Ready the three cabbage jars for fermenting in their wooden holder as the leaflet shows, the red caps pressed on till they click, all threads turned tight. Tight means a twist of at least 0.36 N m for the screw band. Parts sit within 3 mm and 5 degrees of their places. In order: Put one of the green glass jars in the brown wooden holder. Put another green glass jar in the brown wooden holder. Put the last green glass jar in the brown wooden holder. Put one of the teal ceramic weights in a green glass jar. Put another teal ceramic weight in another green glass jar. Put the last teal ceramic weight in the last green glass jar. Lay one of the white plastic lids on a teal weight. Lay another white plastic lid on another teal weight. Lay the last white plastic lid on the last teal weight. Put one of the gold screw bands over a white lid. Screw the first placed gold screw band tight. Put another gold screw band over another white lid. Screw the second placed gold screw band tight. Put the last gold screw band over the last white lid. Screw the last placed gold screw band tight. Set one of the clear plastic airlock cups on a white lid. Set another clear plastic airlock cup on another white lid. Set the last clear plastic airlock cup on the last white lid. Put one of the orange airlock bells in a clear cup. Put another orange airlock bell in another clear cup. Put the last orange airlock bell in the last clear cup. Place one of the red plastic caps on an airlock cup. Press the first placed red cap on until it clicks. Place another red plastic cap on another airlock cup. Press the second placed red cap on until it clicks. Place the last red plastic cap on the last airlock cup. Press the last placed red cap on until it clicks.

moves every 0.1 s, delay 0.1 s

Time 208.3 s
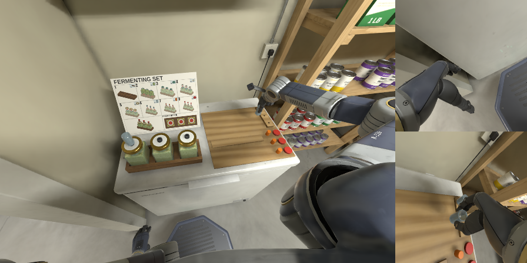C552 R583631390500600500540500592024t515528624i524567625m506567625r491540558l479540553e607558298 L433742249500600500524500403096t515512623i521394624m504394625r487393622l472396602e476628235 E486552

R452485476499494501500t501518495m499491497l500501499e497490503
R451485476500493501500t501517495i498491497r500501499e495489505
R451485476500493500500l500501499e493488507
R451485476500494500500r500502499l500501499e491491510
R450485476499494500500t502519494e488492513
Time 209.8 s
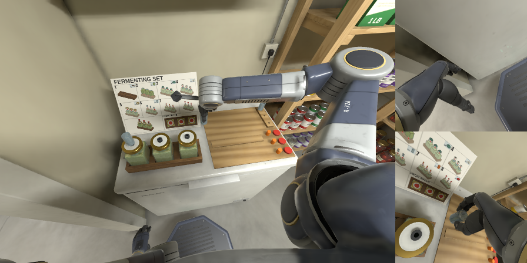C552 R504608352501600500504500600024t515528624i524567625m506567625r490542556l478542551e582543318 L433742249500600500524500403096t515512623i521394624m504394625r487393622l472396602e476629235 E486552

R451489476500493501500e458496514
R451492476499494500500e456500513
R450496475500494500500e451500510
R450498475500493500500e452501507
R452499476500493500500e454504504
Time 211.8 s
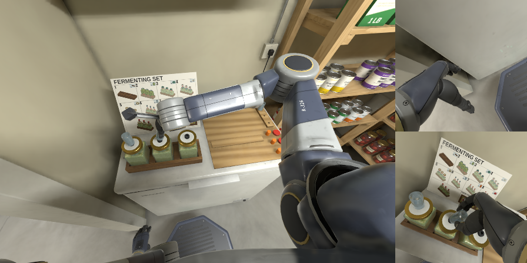C552 R463608332473596496485499599024t514528624i524566625m506567625r490542556l478542551e556550328 L433742249500600500524500403096t515512623i521394624m504394625r487393622l472396602e476629235 E486552

R497501499501500492500
R492500498503500486500
R489500497503500483500
R489501497503500483500e459487496
R492504498502500489500
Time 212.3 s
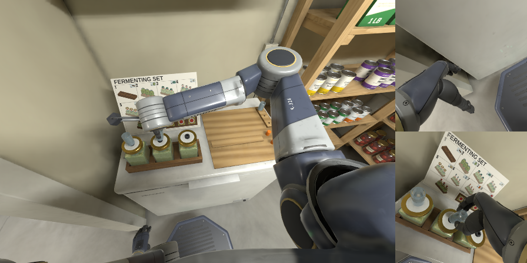C552 R461608332493600499485500599024t514528624i524566625m506567625r490542556l478542551e545546328 L433742249500600500524500403096t515512623i521394624m504394625r487393622l472396602e476629235 E486552

R497507498501500495500
R501506499
hold
hold
hold
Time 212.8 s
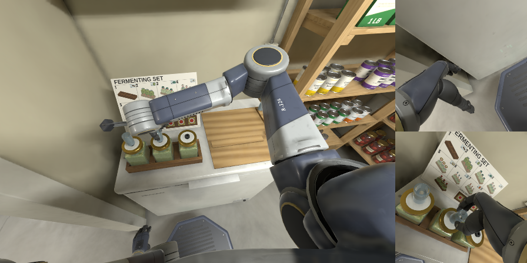C552 R460611332501600501485499599024t514528624i524566625m506567625r490542556l478542551e537545327 L433742249500600500524500403096t515512623i521394624m504394625r487393622l472396602e476629235 E486552

Rt501511497i499494499m500494498
Rt501500500i500500501m500499500
Rt500499500i500502500m500501500
Rt500498500i500503500m500503500
Rt500497500i500504499m500504500
Rt500493500i500506500m500507500r500499502l500499501
Rr500497503l501497503
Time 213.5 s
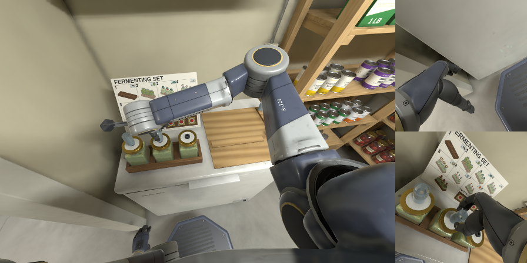C552 R460611332501600501485499599030t514525624i524570625m506570625r490542556l478542551e538545327 L433742249500600500524500403096t515512623i521394624m504394625r487393622l472396602e476629235 E486552

Rt501496500r500498506l500499504
Rm501501500r500499504l500499503
Ri500501500r500500503l501500505
R500494499r500500502
R500484499r500500502l501500504
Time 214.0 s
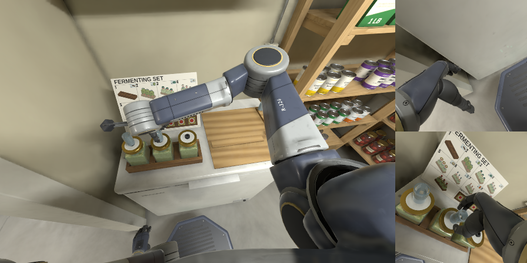C552 R460611332501600501485499599041t515519624i524575625m506576625r490540562l478539556e538545327 L433742249500600500524500403096t515512623i521394624m504394625r487393622l472396602e476629235 E486552

R504472501t500497500i500503500m500502500r500500502l500500502
R511462505500501501500r500500502e516480496
R523470512499503501500r500500502
R537490520499505500500
R545506526500506500500e543502499
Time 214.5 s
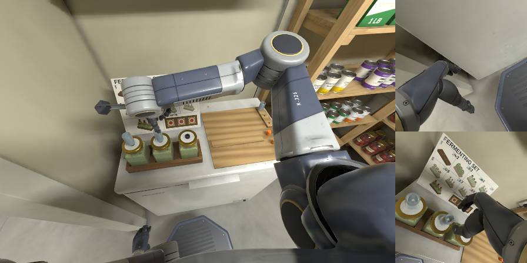C552 R465597335500600500487500599046t515516624i524578625m507577625r490540565l479539560e545538326 L433742249500600500524500403096t515512623i521394624m504394625r487393622l472396602e476629235 E486552

R547512528500506500500e544503496
R547513527500506500500e544506494
R546513525500506500500e541507492
R546512525500506500500e539506489
R546513526500506499500e537508488
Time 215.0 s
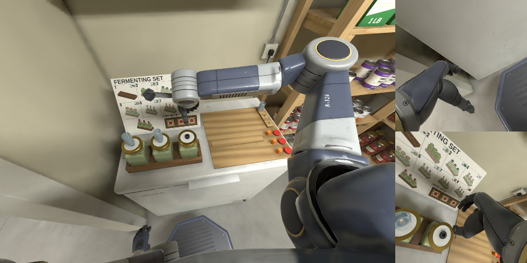C552 R490603349500600500498500600047t515516624i524578625m507578625r490540566l479539560e569541323 L433742249500600500524500403096t515512623i521394624m504394625r487393622l472396602e476629235 E486552

R546513527501507500500e533509487
R546513527501507500500e532507485
R546513526500506500500e530507484
R545512525500506500500e526508485
R546512526501506499500e522508486
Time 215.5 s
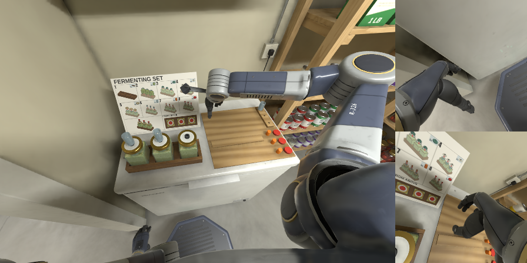C552 R515610364500600500510500599047t515516624i524578625m507578625r490540566l479539560e587545315 L433742249500600500524500403096t515512623i521394624m504394625r487393622l472396602e476628235 E486552

R546513526501506500500e520509486
R545513526500506500500e517511488
R545512526500506500500e513509490
R545512526500507500500e511508491
R546512526501507500500e509511493
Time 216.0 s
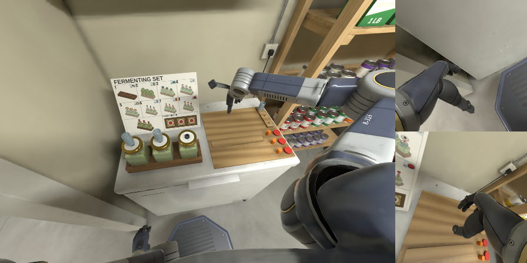C552 R541618379500600499521500598047t515516624i524578625m507578625r490540566l479539560e598549308 L433742249500600500524500403096t515512623i521394624m504394625r487393622l472396602e476629235 E486552

R545512526501506500500e507512495
R545512526501506499500e503512499
R545513526501506499500e501514501
R545512526501506500500e500513501
R545512526500506500500e497514503
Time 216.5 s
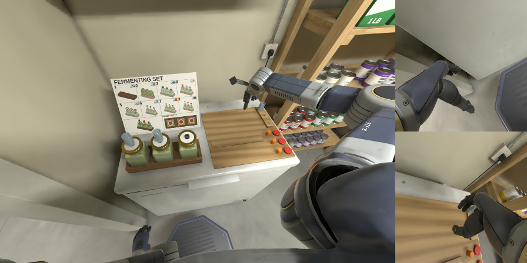C552 R566626395500600500533500594047t515516624i524578625m507578625r490540566l479539560e601556306 L433743249500600500524500403096t515512623i521394624m504394625r487393622l472396602e475629235 E486552

R545512526500507500500e493515507
R544512526501507500500e489516511
R543511526501506499500e485518513
R537509522501505499500e483516514
R526507515501504500500e484511513
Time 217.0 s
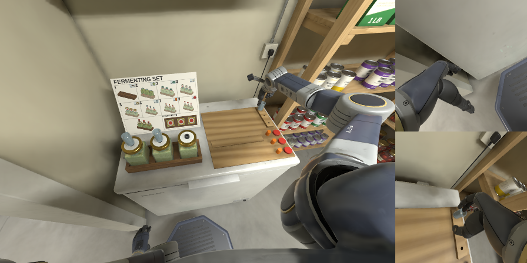C552 R592632409500600499544501590047t515516624i524578625m507578625r490540566l479539560e596564310 L433742249500600500524500403096t515512623i521394624m504394625r487393622l472396602e476629235 E486552

R514502509e489507508
hold
hold
hold
hold
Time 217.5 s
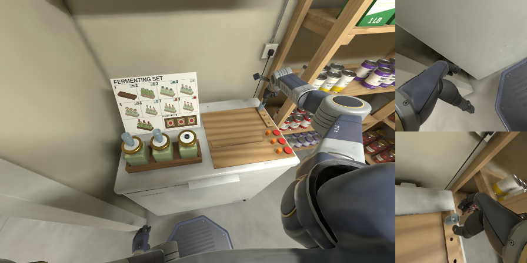C552 R600635414500600500547500588047t515516624i524578625m507578625r490540566l479539560e592568313 L433742249500600500524500403096t515512623i521394624m504394625r487393622l472396602e476629235 E486552

R499499499
hold
R498499499
hold
R498498498
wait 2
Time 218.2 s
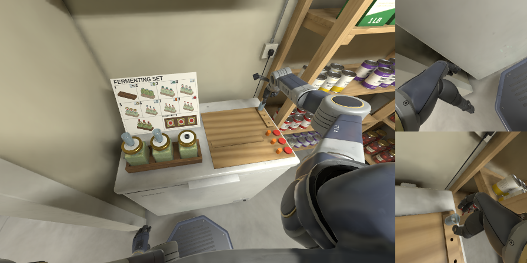C552 R599635414500600500547500588047t515516624i524578625m507578625r490540566l479539560e592568313 L433742249500600500524500403096t515512623i521394624m504394625r487393622l472396602e476629235 E486552

R500509498
R500519498
R500522498
R500518498
R499511498
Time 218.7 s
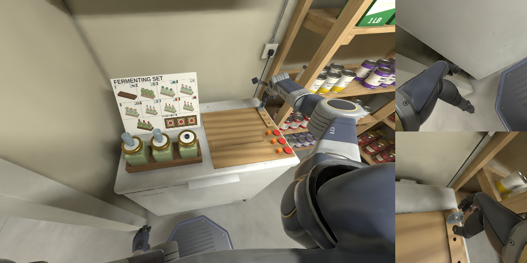C552 R600641414500600500547500588047t515516624i524578625m507578625r490540566l479539560e591572313 L433742249500600500524500403096t515512623i521394624m504394625r487393622l472396602e476629235 E486552

hold
hold
R499498499500501500500t500504500i500496500m500495500
Rt500512500i500488500m500488500
Rt500512500i500488500m500488500
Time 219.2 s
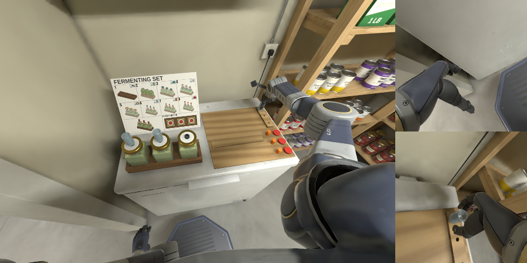C552 R600645414500600500548500588045t515517624i524577625m507576625r490540566l479539560e590574314 L433742249500600500524500403096t515512623i521394624m504394625r487393622l472396602e476629235 E486552

Rt500502500i499498500m500498500
Rt501510498i499496499m499495498r500501498l500500499
Rt502521494i498491497m499490496r500500497l500500497
R499497498t503526491i498487496m499487495r500500497l501500497
R499490498i499487496r500500497
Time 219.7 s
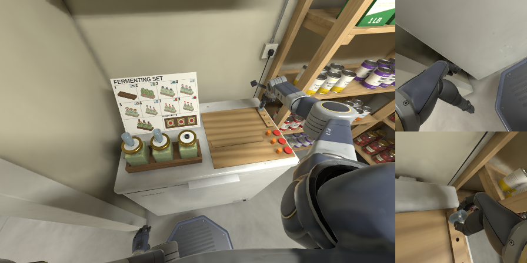C552 R600644414500600500548500588025t515527624i523568625m506567625r490540564l479539558e590573314 L433742249500600500524500403096t515512623i521394624m504394625r487393622l472396602e476629235 E486552

R497481496500499500500t502525492i499485496m500486495r500500497l501501498
R484476488500497500500r500500497l500500498e516481490
R470477478500495499500i498486496r500500497l500500498e521477486
R462481472500494499500t501524492i498488496m500488495r500501497l500500498e520481484
R459484470500493500500t501521493i498490497m500490496l500501498e516483486
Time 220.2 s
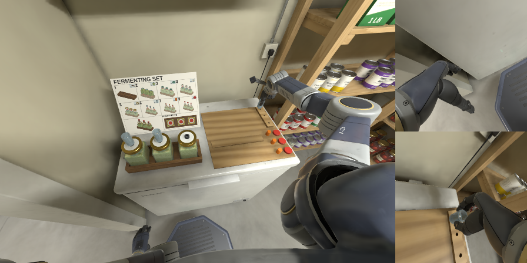C552 R593636409501600500544500590024t515527624i524566625m506566625r490540560l479540555e597566309 L433742249500600500524500403096t515512623i521394624m504394625r487393622l472396602e476629235 E486552

R458486470499493501500t501519494i498491497r500501498l500501498e512484489
R458487470499493501500t501518495i498491498m500491497l500501498e508484491
R457486470500493500500r499501499
R457486469500493500500t501517495i499491498r499501499l500501499
R457485469499493500500i499492498m499492497e501489498
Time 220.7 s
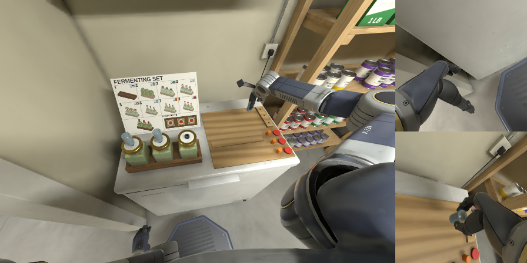C552 R571628394501600501533499595024t515527624i524566625m507566625r490541557l478541552e603557303 L433742249500600500524500403096t515512623i521394624m504394625r487393622l472396602e476629235 E486552

R457486470499493500500r500501499e499488500
R457486470500493500500e497489502
R457487470499493501500e495490504
R458486470499493501500t501519494i499491497m500491496r500501500e493491506
R458486470500493500500e491491508
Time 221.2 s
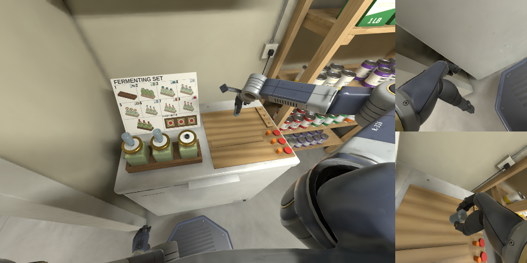C552 R548621378500600500520500598024t515527624i524567625m506566625r490542556l478542551e603551303 L433742249500600500524500403096t515512623i521394624m504394625r487393622l472396602e476629235 E486552

R458486470500493500500e488490510
R458486470499492500500t502521493i498490497m500489496e485490512
R458486470499492500500t502522493i498489497e485502514
R458486470500493500500t502523493e483511517
R458487470500493500500e480505518
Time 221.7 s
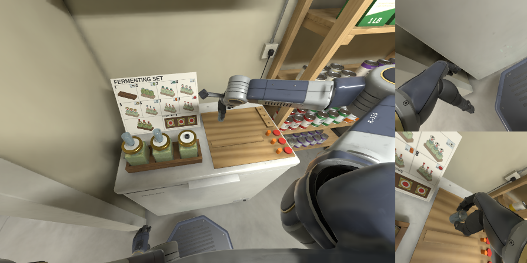C552 R525613362500600500506500600024t515527624i524566625m506566625r490543556l478542551e597547309 L433742249500600500524500403096t515512623i521394624m504394625r487393622l472396602e476629235 E486552

R458487470500493500500e475494518
R458486470500493500500t502522493
R458486470499493500500t502520493
R459489471499493500500t502520494i498490497e465493517
R462492472500494500500m500490496e464493515
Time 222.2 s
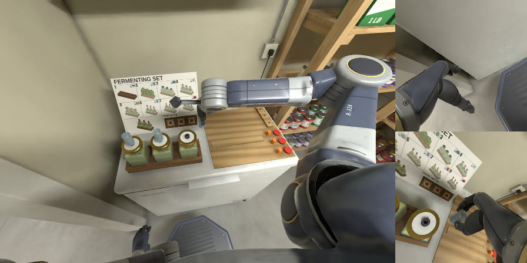C552 R502606346500600500493500600024t515528624i524567625m506566625r490543556l478542551e582546319 L433742249500600500524500403096t515512623i521394624m504394625r487393622l472396602e476628235 E486552

R471495478500495500500e471497511
R481499486500497500500e481500507
R491500493
hold
R500499499
